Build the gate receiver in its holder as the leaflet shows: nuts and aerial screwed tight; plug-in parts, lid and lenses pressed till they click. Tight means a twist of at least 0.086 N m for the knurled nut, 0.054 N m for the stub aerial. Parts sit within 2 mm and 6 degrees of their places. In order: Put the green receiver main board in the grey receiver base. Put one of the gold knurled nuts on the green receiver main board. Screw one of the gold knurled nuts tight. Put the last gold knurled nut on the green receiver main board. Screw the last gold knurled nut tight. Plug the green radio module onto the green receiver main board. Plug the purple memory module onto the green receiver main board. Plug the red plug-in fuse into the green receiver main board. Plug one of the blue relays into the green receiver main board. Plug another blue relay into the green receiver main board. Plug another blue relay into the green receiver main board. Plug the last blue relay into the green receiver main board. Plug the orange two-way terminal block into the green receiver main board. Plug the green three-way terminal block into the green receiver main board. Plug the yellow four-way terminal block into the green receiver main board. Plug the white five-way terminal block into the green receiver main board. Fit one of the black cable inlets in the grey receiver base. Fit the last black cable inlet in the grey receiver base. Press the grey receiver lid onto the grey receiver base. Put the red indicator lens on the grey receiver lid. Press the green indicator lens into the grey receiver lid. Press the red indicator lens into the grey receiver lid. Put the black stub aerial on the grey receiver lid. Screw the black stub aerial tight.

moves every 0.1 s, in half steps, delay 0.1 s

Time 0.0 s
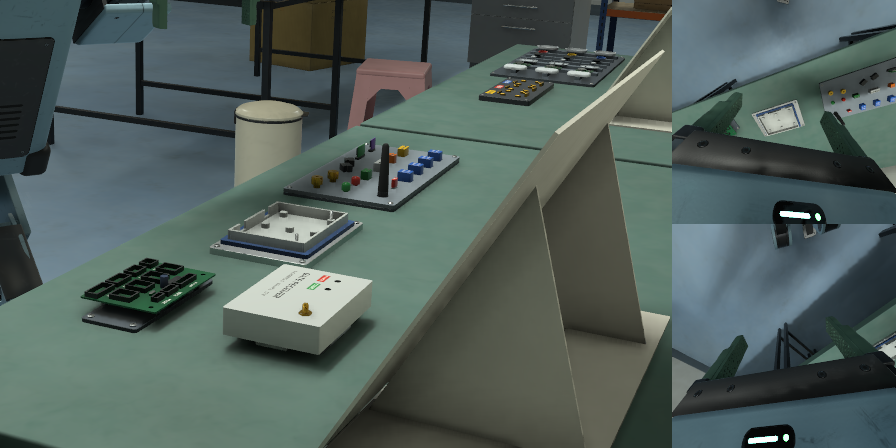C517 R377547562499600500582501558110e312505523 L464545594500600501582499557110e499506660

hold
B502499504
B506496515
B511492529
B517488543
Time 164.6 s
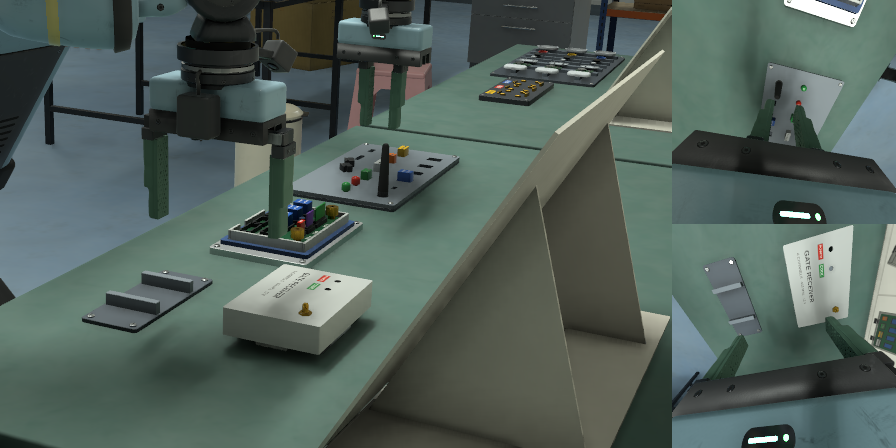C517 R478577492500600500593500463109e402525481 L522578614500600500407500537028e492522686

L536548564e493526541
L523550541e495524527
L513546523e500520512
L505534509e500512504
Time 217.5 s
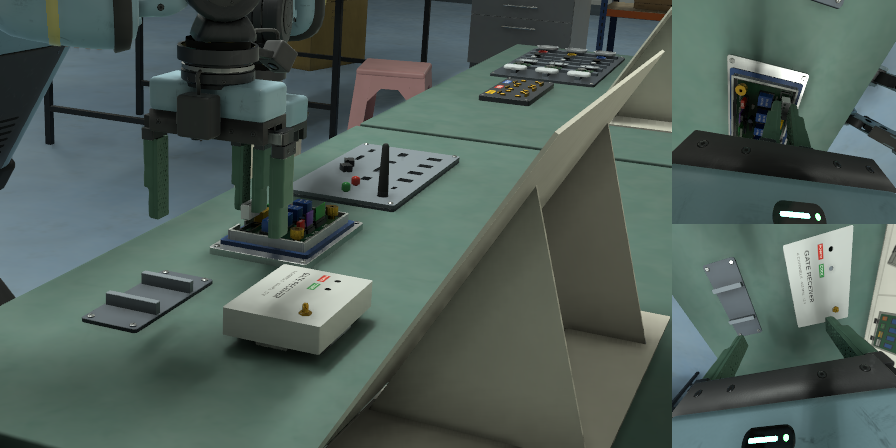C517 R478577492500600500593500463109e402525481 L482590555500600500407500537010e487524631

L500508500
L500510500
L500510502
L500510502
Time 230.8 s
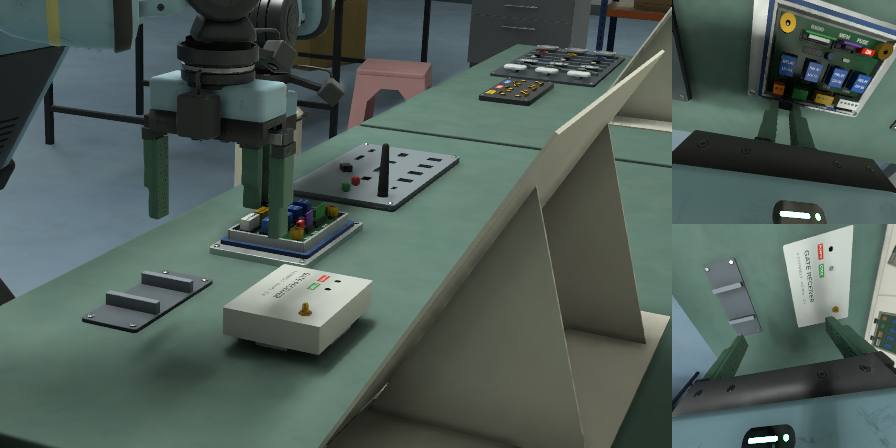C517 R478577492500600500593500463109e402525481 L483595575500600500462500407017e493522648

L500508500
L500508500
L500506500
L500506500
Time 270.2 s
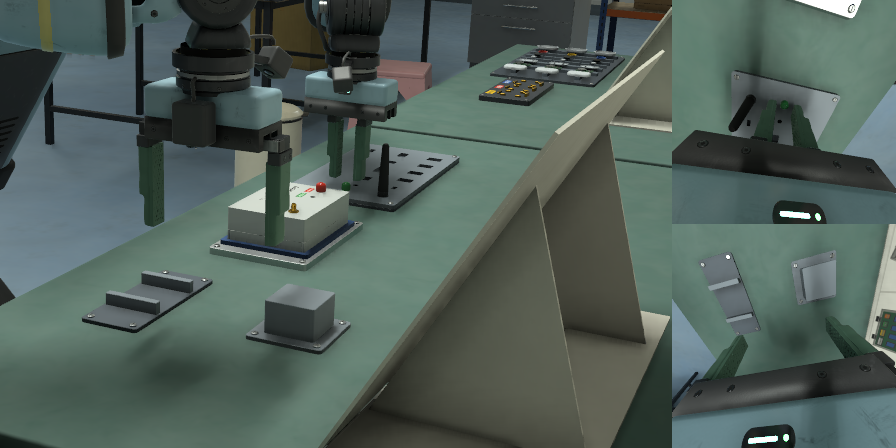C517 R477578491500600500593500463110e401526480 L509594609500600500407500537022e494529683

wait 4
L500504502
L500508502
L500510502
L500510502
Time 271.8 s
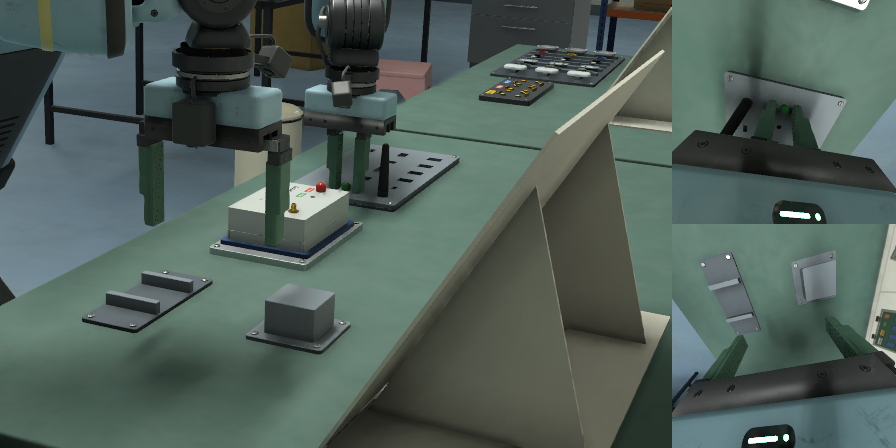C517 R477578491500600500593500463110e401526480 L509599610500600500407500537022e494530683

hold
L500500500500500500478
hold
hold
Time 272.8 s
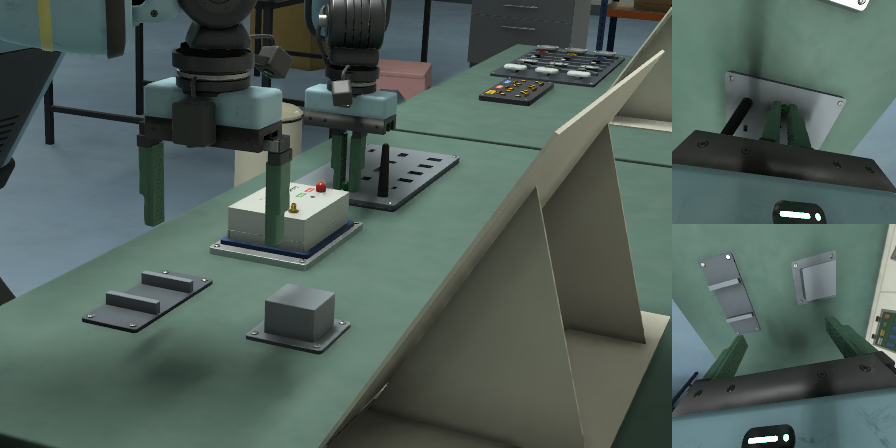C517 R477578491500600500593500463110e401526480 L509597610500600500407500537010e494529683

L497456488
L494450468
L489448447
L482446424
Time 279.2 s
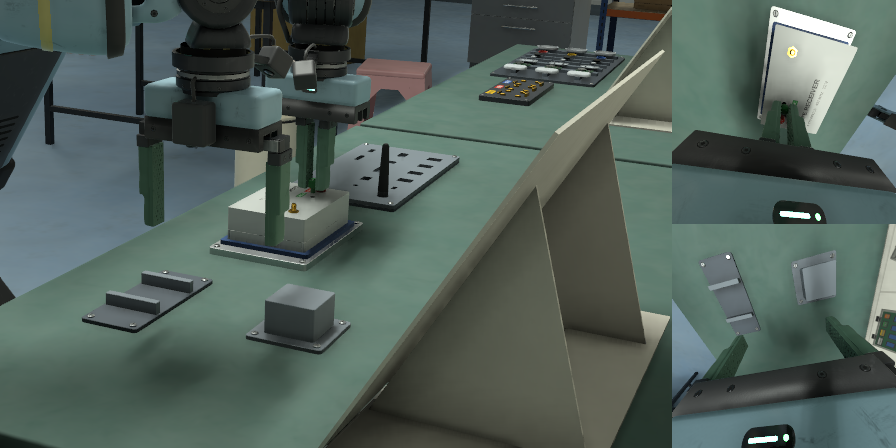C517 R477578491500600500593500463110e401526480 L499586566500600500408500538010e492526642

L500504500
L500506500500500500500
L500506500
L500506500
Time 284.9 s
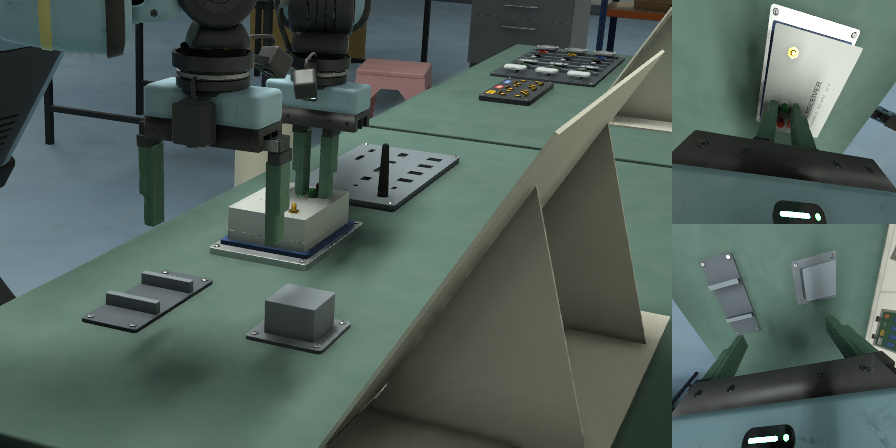C517 R477578491500600500593500463110e401525480 L500588566500600500407500538018e492526642

L506498517
L508498519
L508500517
L506500513
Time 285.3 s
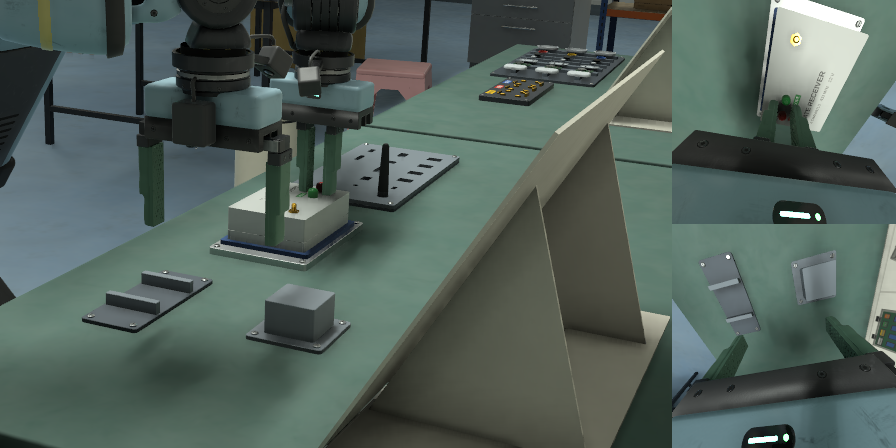C517 R477578491500600500593500463110e401525480 L501588570500600500407500538018e493526646

L503500508
hold
L500500500
L500500500500500500482
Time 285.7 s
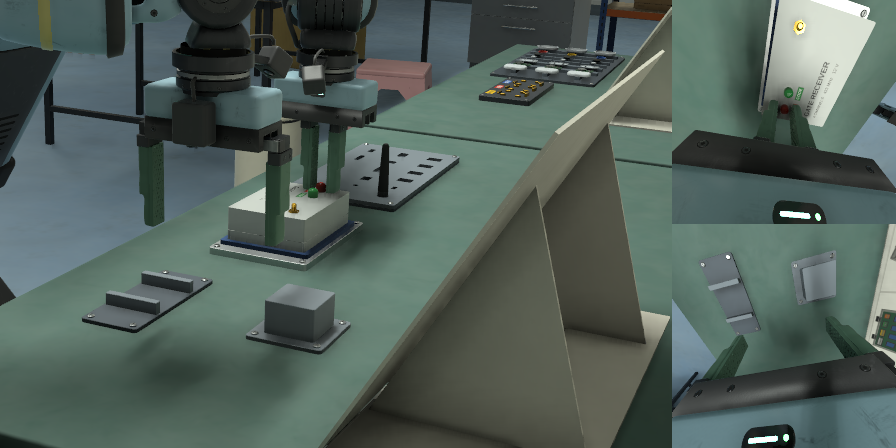C517 R477578491500600500593500463110e401525480 L502588571500600500407500538018e493525647

hold
hold
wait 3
L500512500
L500522500
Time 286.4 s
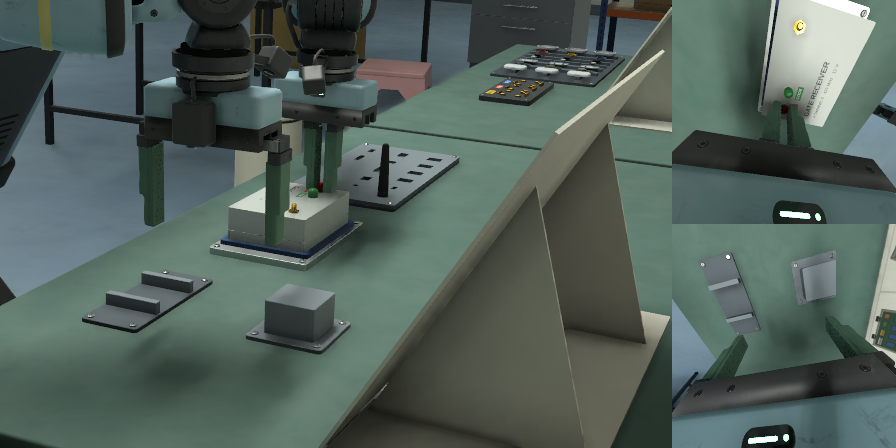C517 R477578491500600500593500463110e401525480 L502588571500600500407500538010e493526647

L500524500
L500524500
hold
L500522500
L500510500
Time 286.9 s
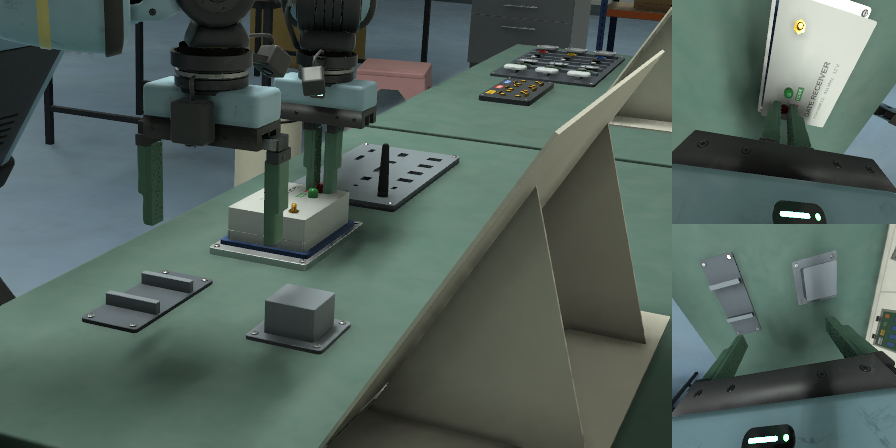C517 R477578491500600500593500463110e401525480 L502588571500600500407500538010e493526647

L500500500
L500494500
L500492500
hold
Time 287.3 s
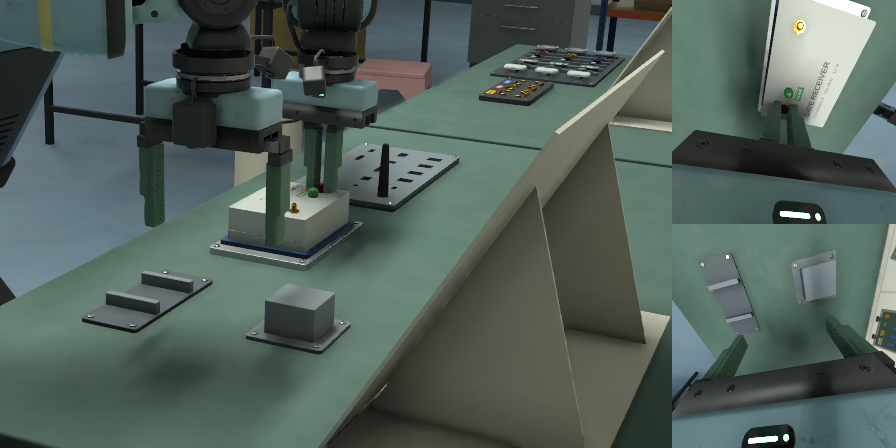C517 R477578491500600500593500463110e401525480 L502588571500600500407500538010e493526647

hold
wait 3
L500500500
L500504500500500500510
L500504502500500500508
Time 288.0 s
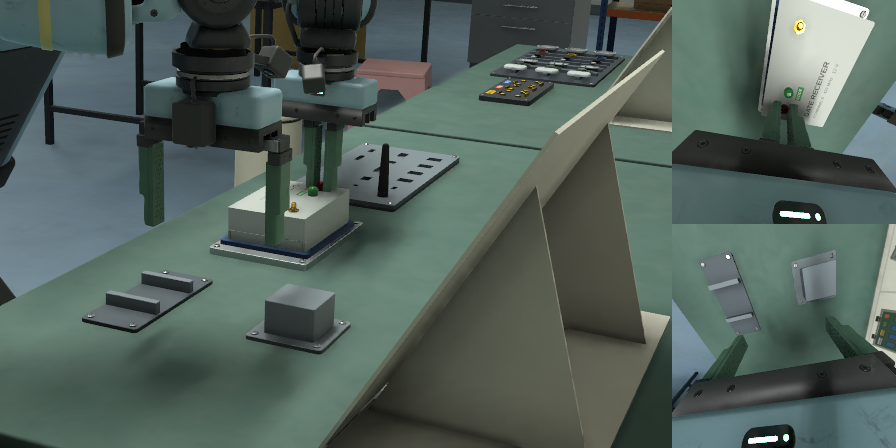C517 R477578491500600500593500463110e401525480 L502588571500600500407500538016e493526647

hold
L500502500
hold
hold
hold
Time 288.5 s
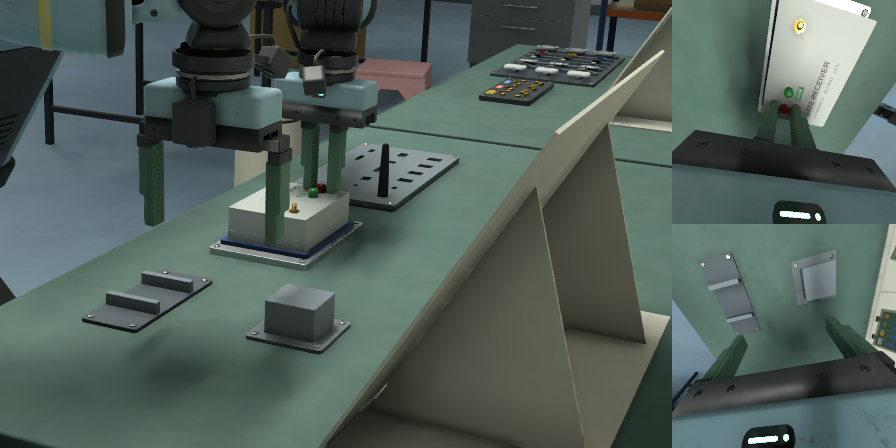C517 R477578491500600500593500463110e401525480 L502588571500600500407500538018e493526647

L500488500
L500476500
L502468502500498500500
L505466507500494500506
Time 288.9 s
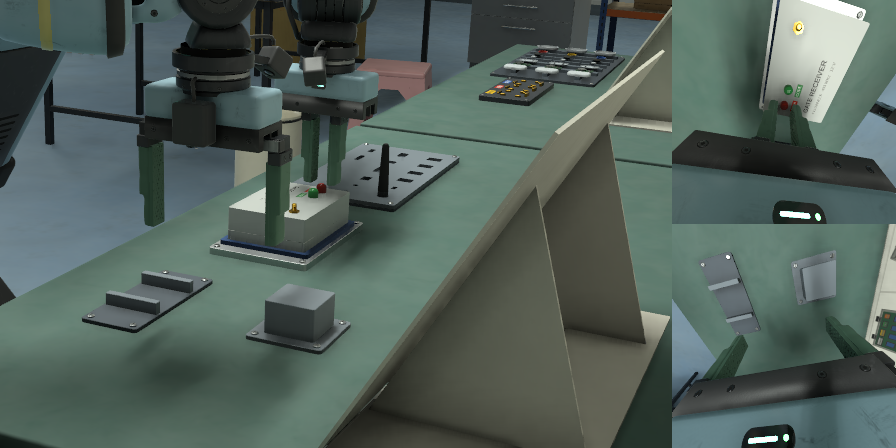C517 R477578491500600500593500463110e401525480 L502584571500600500407500537018e493524647

L508468513500484500500
L510474519500472500500
L516478528500458500500
L521478536500446500500
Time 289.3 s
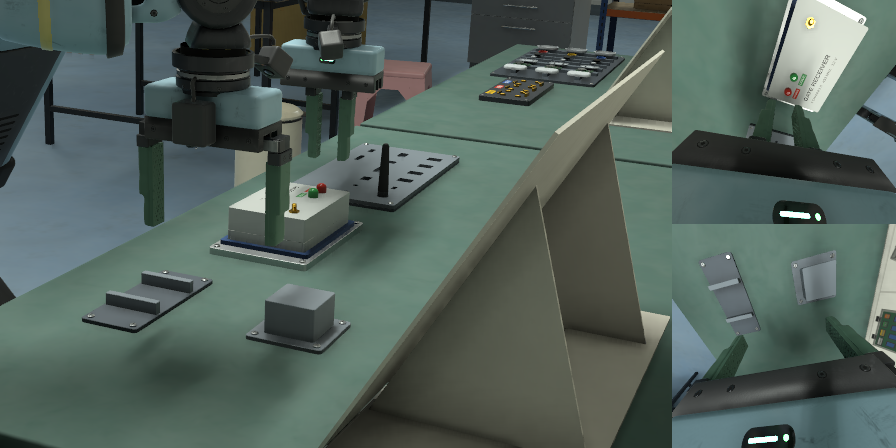C517 R477578491500600500593500463110e401525480 L504578576500600500401500517024e493520651

L526478545500436502500e501476538
L529478551500430502500e499476544
L531480555500428500500
L531484555500428500500
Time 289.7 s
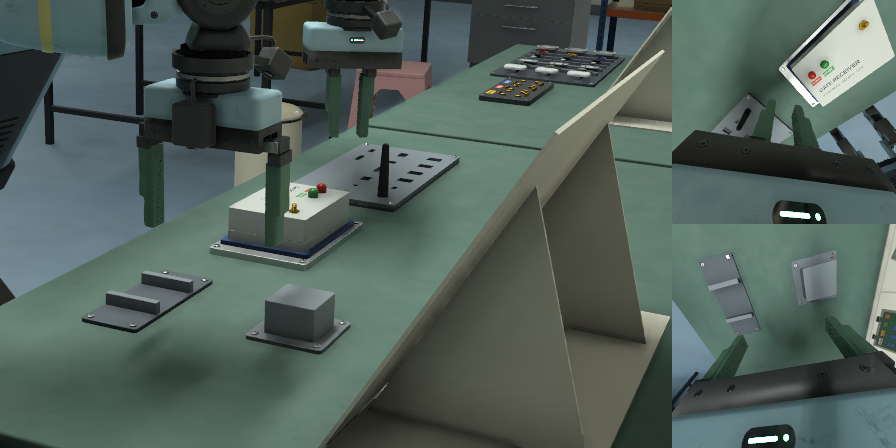C517 R477578491500600500593500463110e401526480 L510573586500600500406500466024e493516661

L531492555502428500500
L533496554502428500500
L531500551500434500500
L526502545500442500500
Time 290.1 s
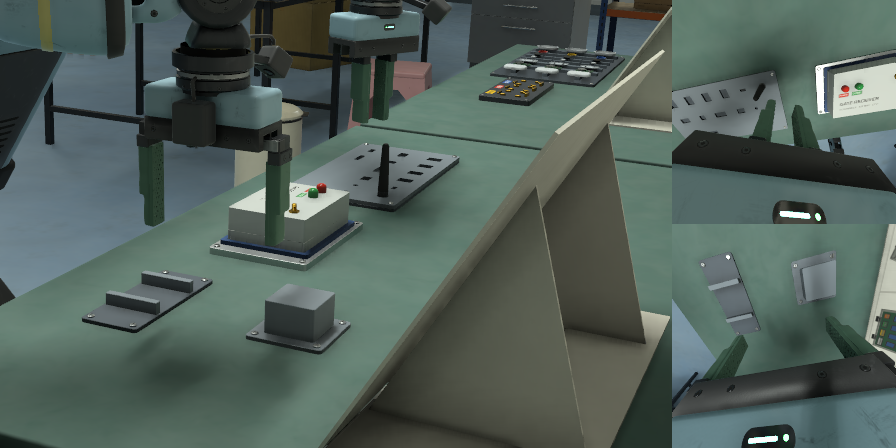C517 R477578491500600500593500463110e401526480 L517572598500600500437500423024e493515671

L519506536500452500500
L516510528500462500500e499500520
L513518523500478500500e498498516
L510522517500490500500e500506514
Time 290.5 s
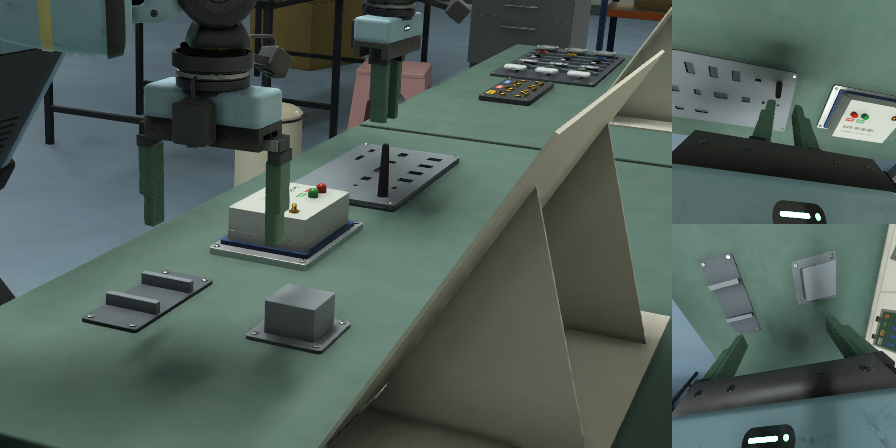C517 R477578491500600500593500463110e401526480 L520574605500600500461500408024e493515676

L505524509
L502524502
L500518500
L498510500
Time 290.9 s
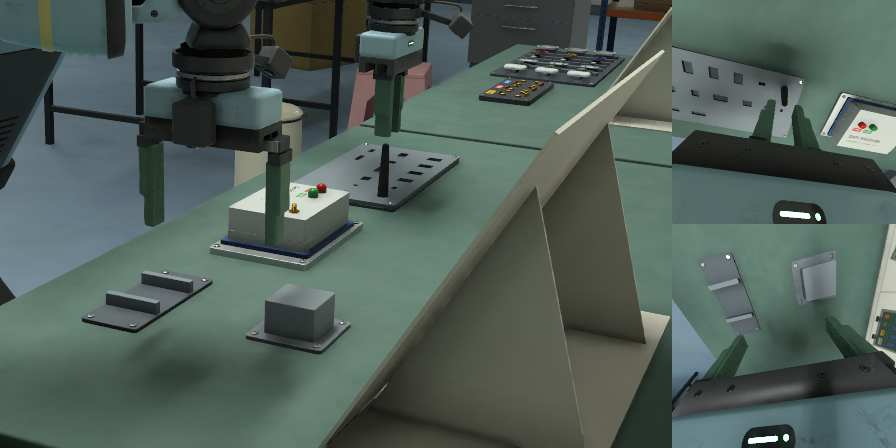C517 R477578491500600500593500463110e401526480 L521579606500600500462500407024e493518677

L500504500
L500504500
hold
hold
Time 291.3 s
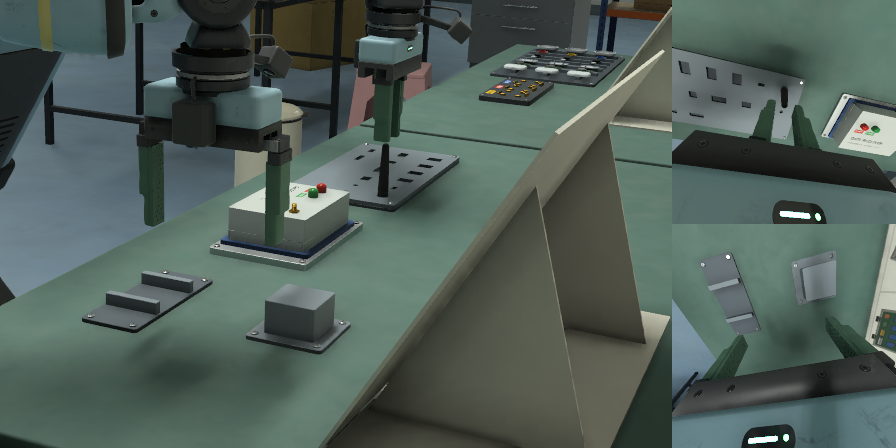C517 R477578491500600500593500463110e401526480 L521580606500600500462500407024e493518677

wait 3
L500506500
L500512500
L500522500
L500530500
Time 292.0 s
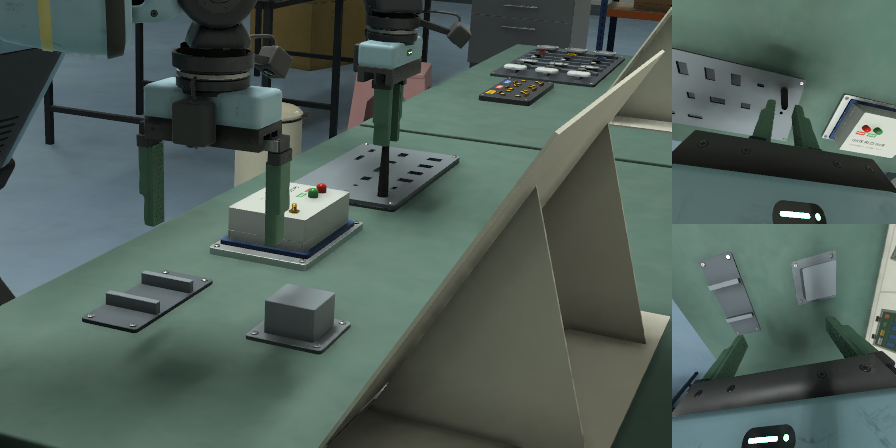C517 R477578491500600500593500463110e401526480 L521582606500600500462500407024e494519677

L498540500
L500546500
L500546500
L500540500
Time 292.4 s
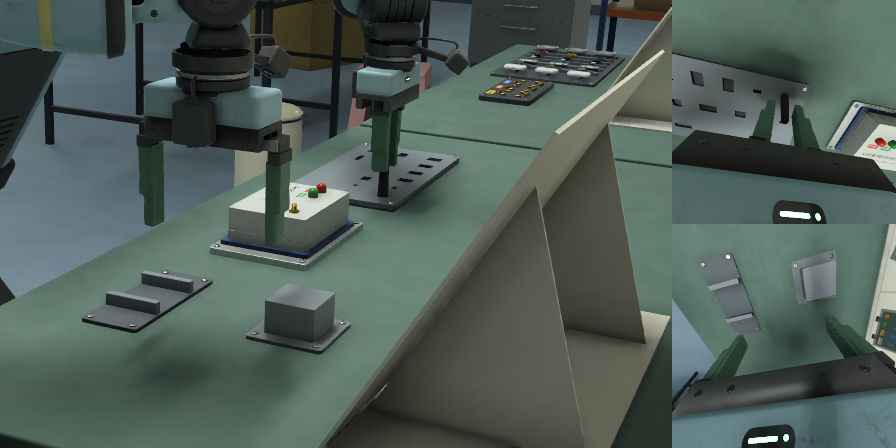C517 R477578491500600500593500463110e401526480 L521592606500600500462500407024e495524676

L500534500
L500524500
L500516500
L500510500
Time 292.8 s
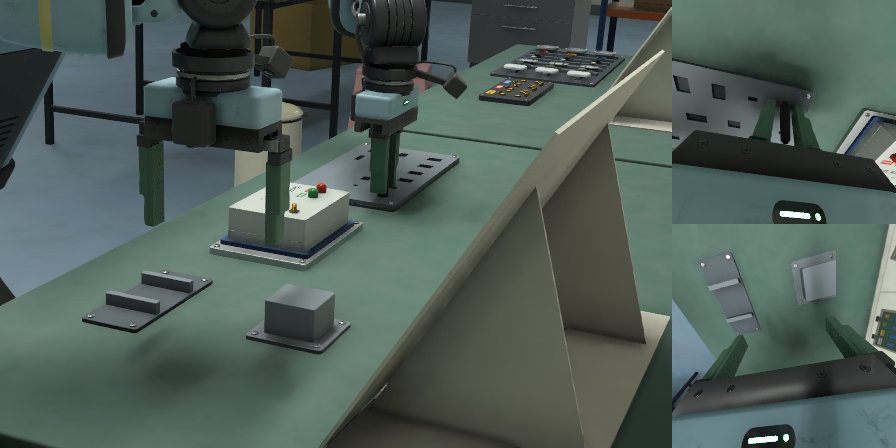C517 R477578491500600500593500463110e401526480 L521598606500600500462500407024e495527676

L500506500
L500504500
hold
hold
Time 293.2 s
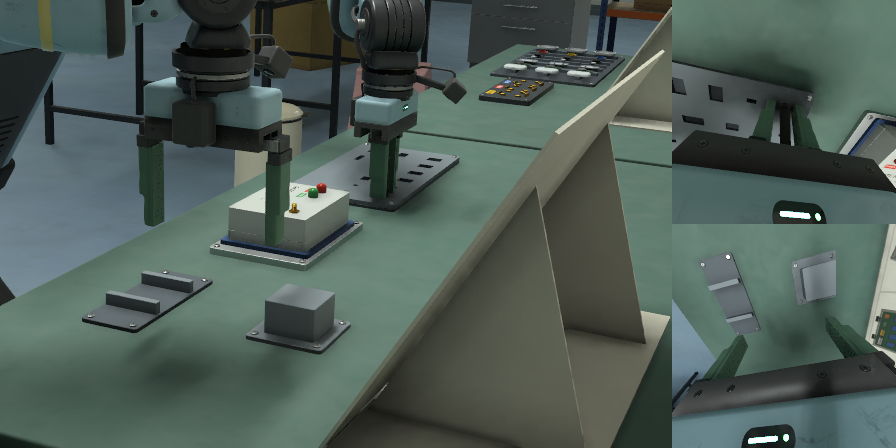C517 R477578491500600500593500463110e401526480 L521599606500600500462500407024e495527676

L500500500500498500476
hold
hold
hold
hold
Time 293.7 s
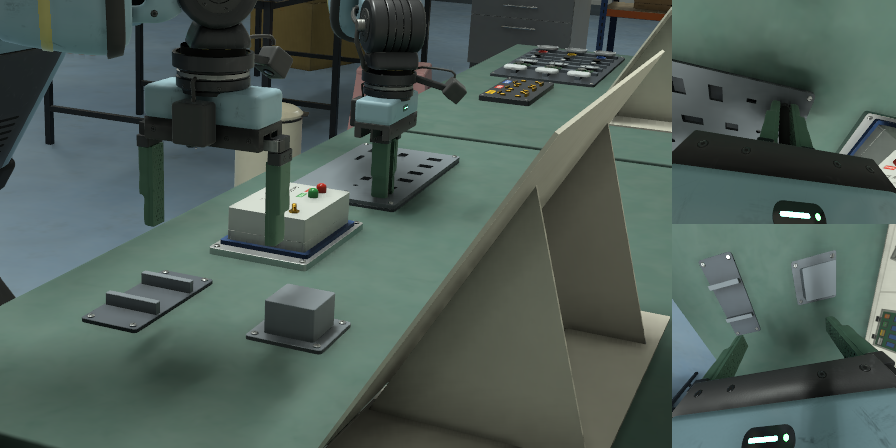C517 R477578491500600500593500463110e401526480 L521599606500600500463500407013e495527676

hold
L500488500e500488500
L500474498e498480496
L498460496
L495452489
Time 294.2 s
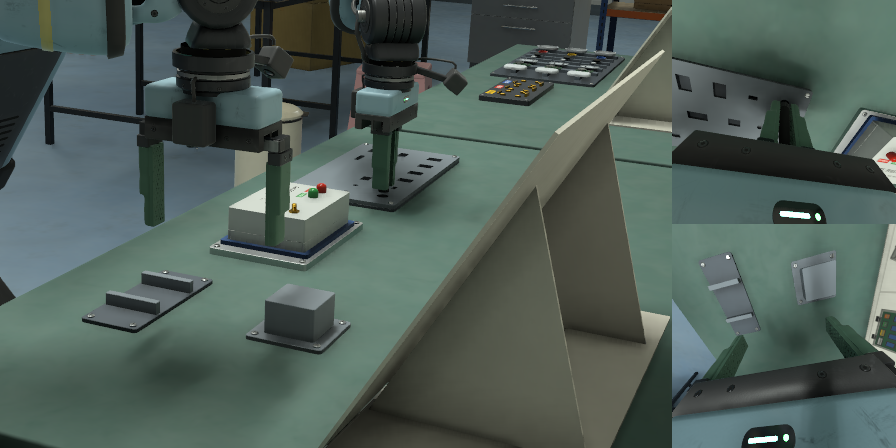C517 R477578491500600500593500463110e401526480 L521594606500600500463500407013e495524676

L486446468
L473450445
L462452422
L454454403500502502500
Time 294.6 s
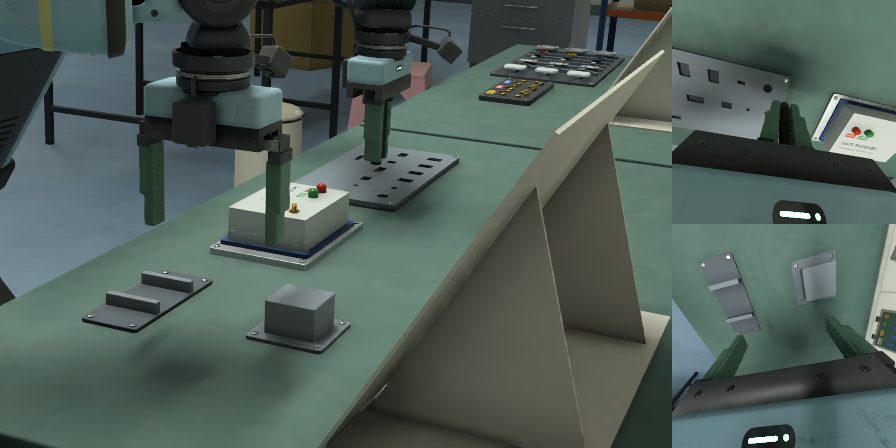C517 R477578491500600500593500463110e401526480 L515582595500600500463500407013e494519667

L450458391
L448464388e481480398
L446472388e473480397
L446482390
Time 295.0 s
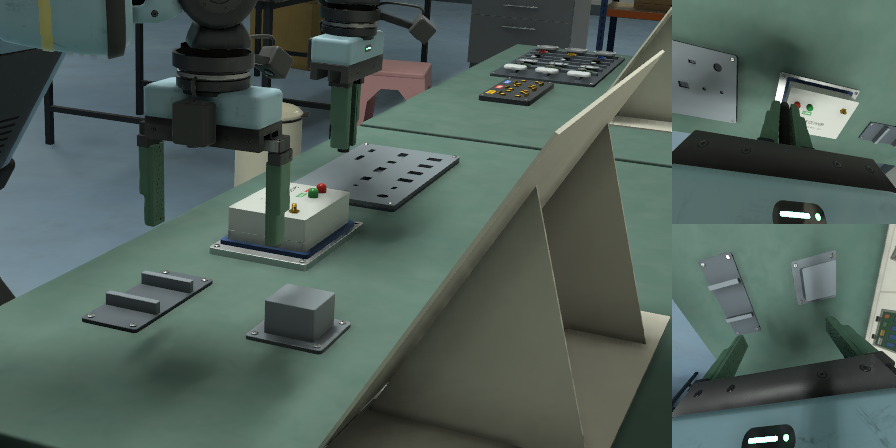C517 R477578491500600500593500463110e401526480 L504574570500600501462500407013e490515645

L451498401
L462512418
L472522441
L483528462
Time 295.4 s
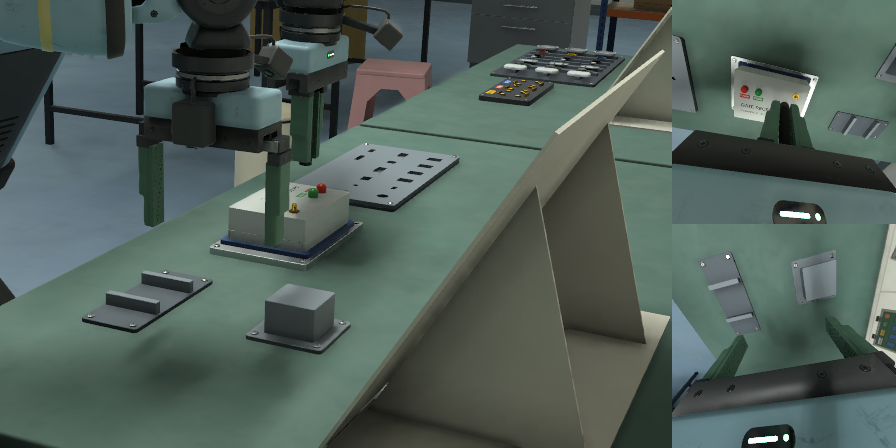C517 R477578491500600500593500463110e401526480 L496576552500600501462500407013e484517627

L492530483
L498526496
L500516500
L500510500
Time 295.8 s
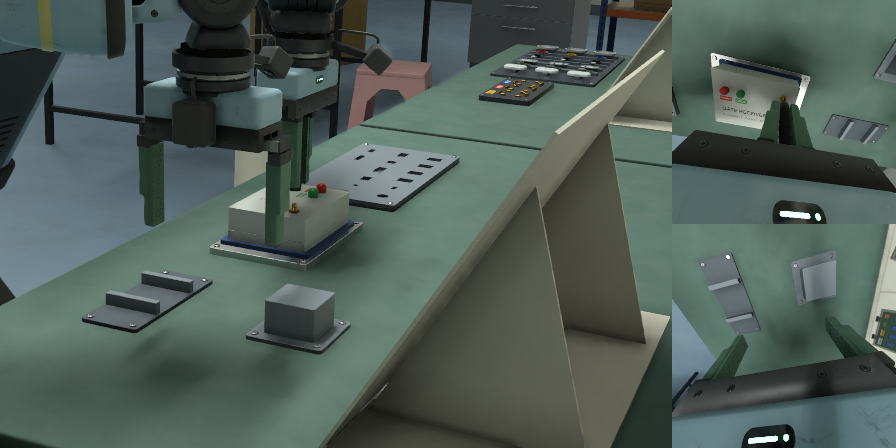C517 R477578491500600500593500463110e401526480 L495581550500600500462500407013e483520625

hold
L500504500
hold
hold
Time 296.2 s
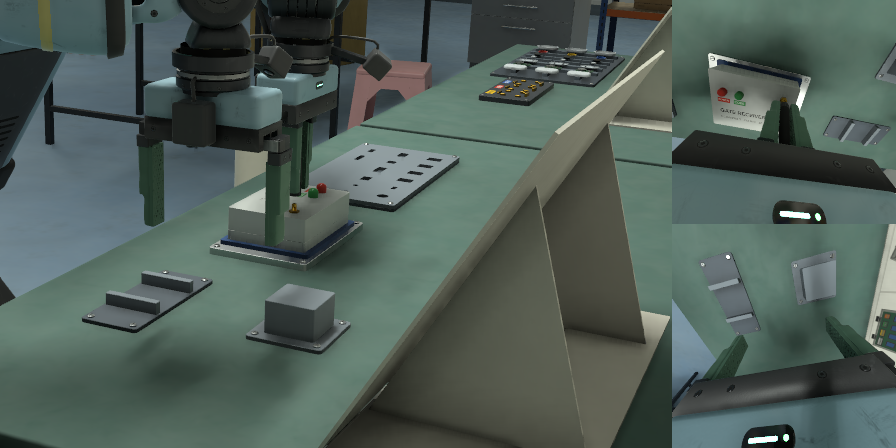C517 R477578491500600500593500463110e401526480 L495582550500600500462500407013e483521625

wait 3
L500502502
L500504502
L500506502
L500508502500498500500
L500508502
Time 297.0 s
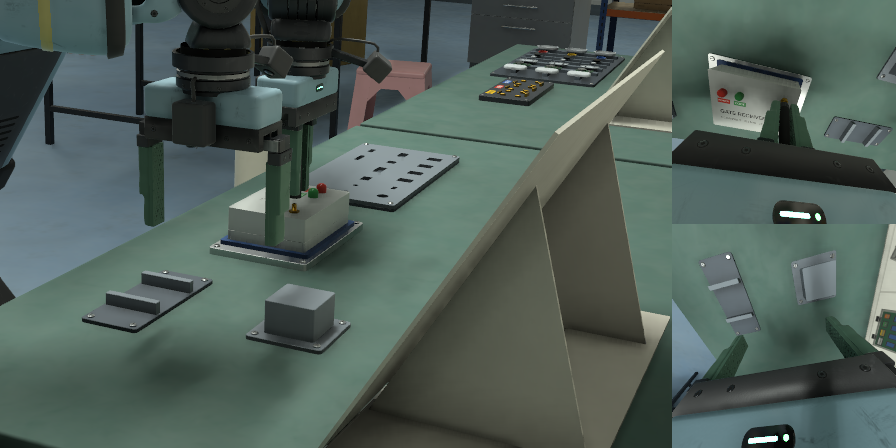C517 R477578491500600500593500463110e401526480 L495583550500600500463500407013e484521625

L500506500
L500506498
L500506498
L500506500
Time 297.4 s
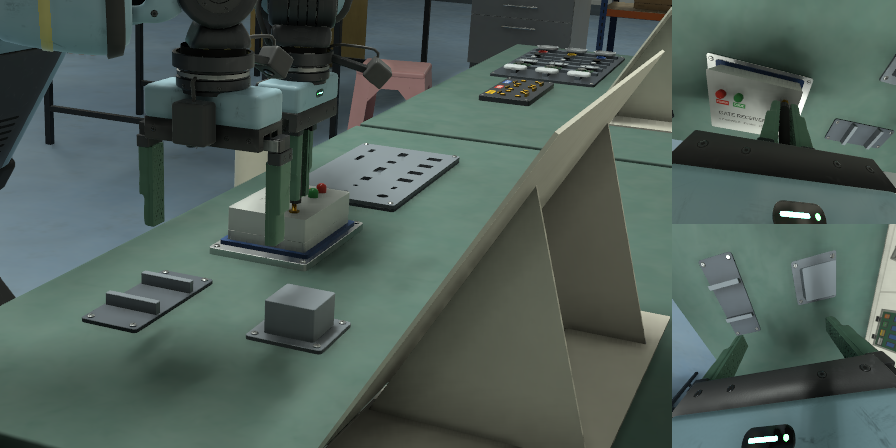C517 R477578491500600500593500463110e401526480 L495585550500600500463500407013e484522625

L500506500
hold
L500502502
hold
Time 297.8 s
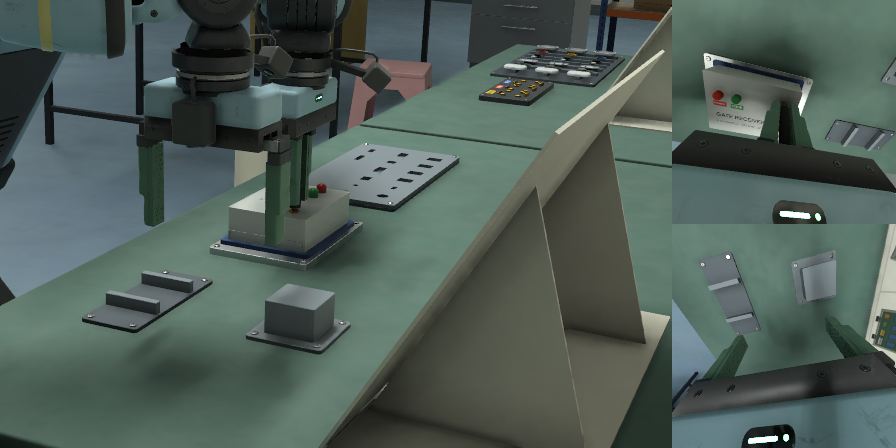C517 R477578491500600500593500463110e401526480 L495586550500600500463500407013e484522625

hold
hold
L500500502498546500500
L500500502498590500500
L500502502500606498500
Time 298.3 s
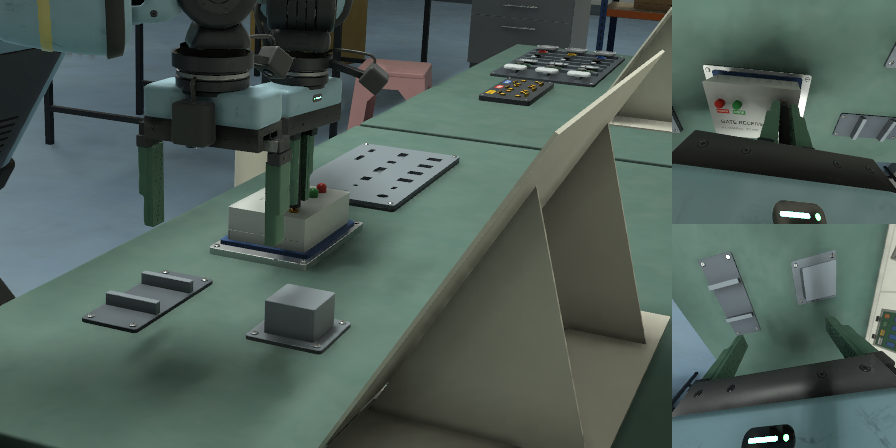C517 R477578491500600500593500463110e401526480 L495585550500600500435500424013e484523625

L500502500500608498500
L500500502500608500500
L500500502500608500500
L500502500500608500500
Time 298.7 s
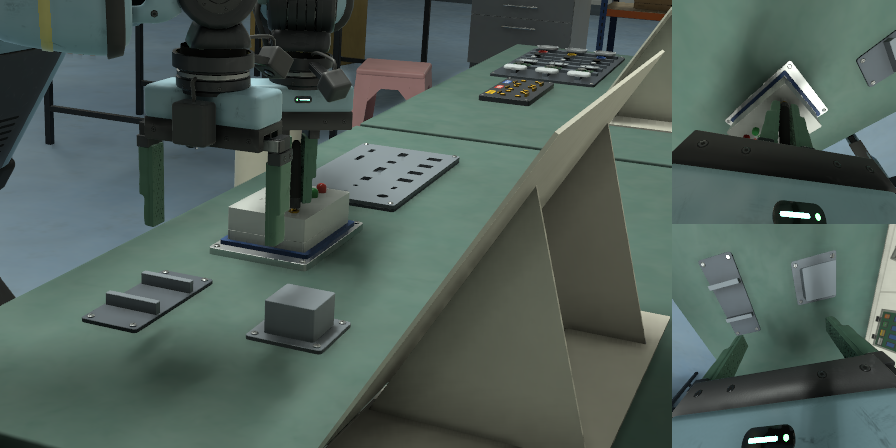C517 R477578491500600500593500463110e401526480 L495586550500600500400500496013e485526626

L500502500500606498500
L500500500500606498500e500502504
L500502502500608500500
L500502502500608500500
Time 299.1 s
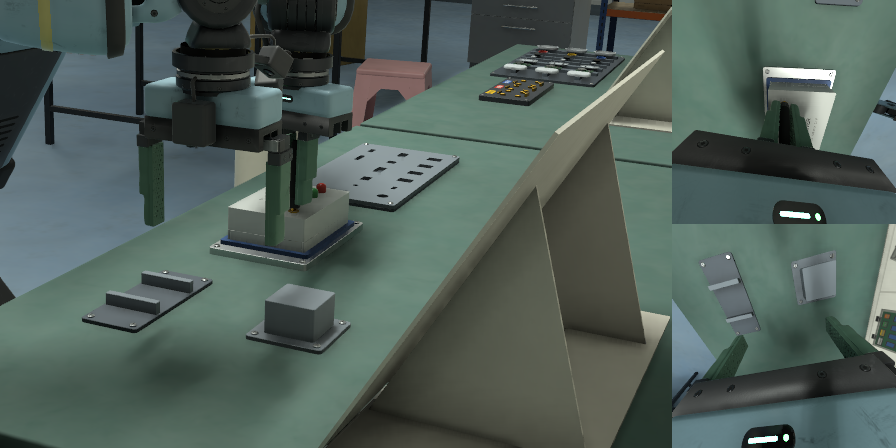C517 R477578491500600500593500463110e401526480 L495586550500600500429500570013e485527626

L500502502500608498500
L500502502500608498500
L498502502500606500500
L498502502500606500500
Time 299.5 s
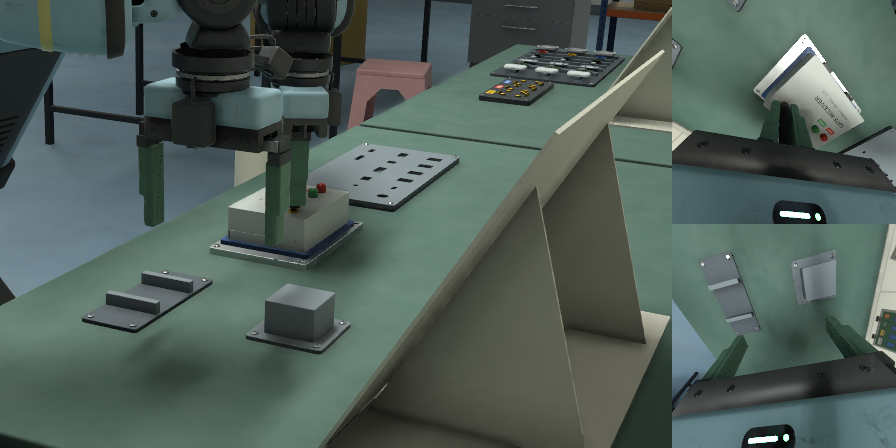C517 R477578491500600500593500463110e401526480 L495586550500600500502500600013e485529626

L498502502500608500500
L498502502500608500500
L500502502500608500500
L500502504500608498500
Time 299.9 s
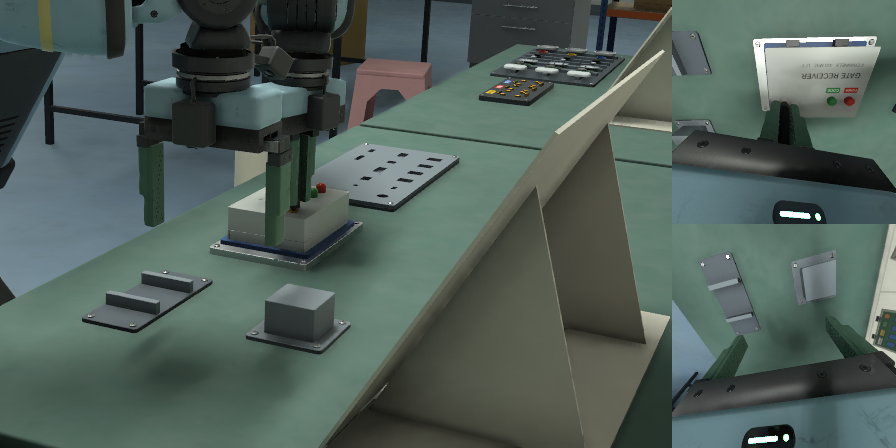C517 R477578491500600500593500463110e401526480 L495586550500600500574500567013e485530625

L500502504500600498500
L500502504500562500500
hold
hold
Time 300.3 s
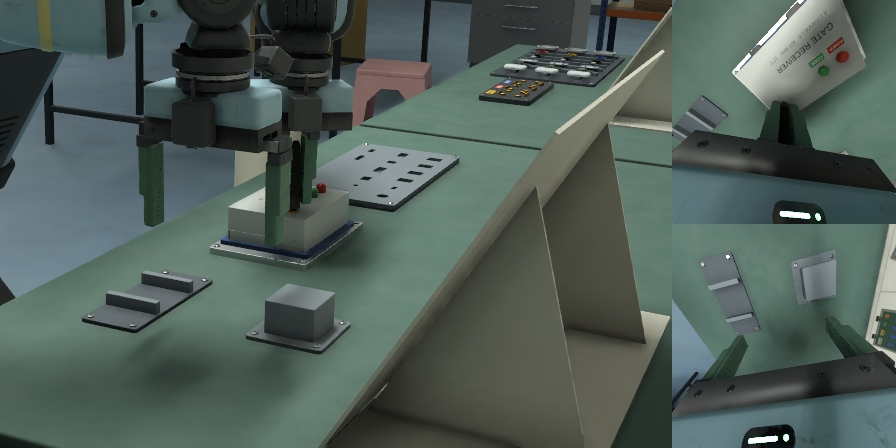C517 R477578491500600500593500463110e401526480 L495586550500600500597500525013e486531626

hold
L500502504502500500510
L500502504502500500508
L500500502500498500500
hold
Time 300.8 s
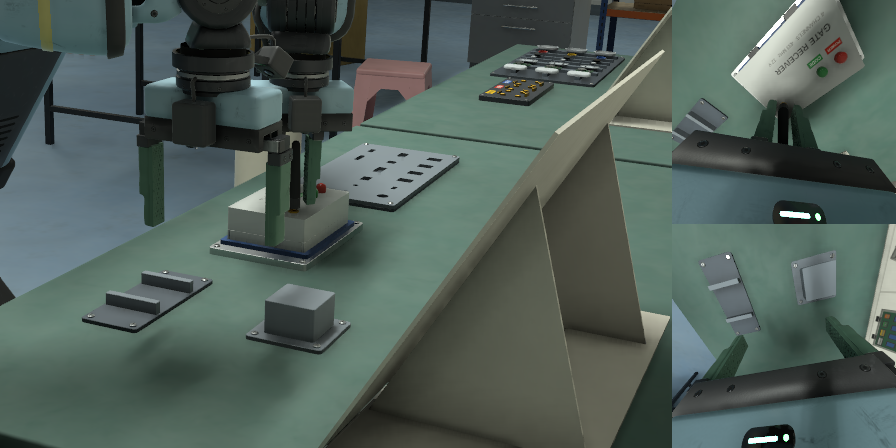C517 R477578491500600500593500463110e401526480 L495586550500600501597500525021e486531626

L500498498500474500500e498488500
L500500500500430500500
L500500500500400500500
L500500500500392502500
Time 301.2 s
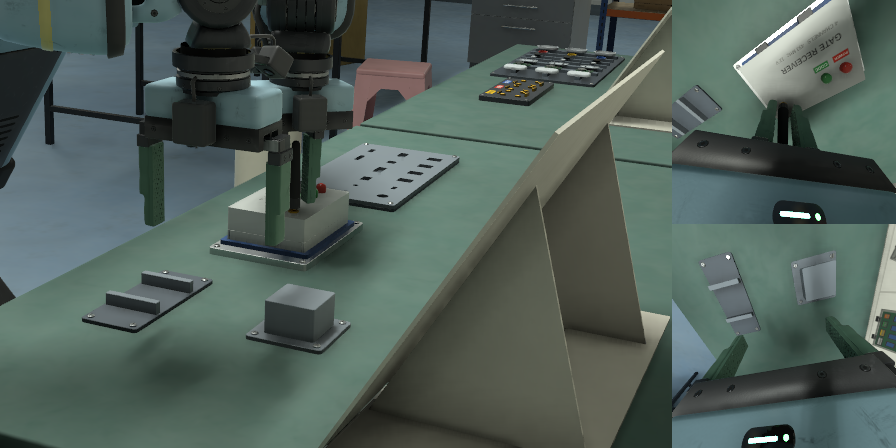C517 R477578491500600500593500463110e401526480 L495586550500600500583500556021e485530626

L500498500500392502500
L500500500500390500500
L500500500500390500500
L500500500500390502500
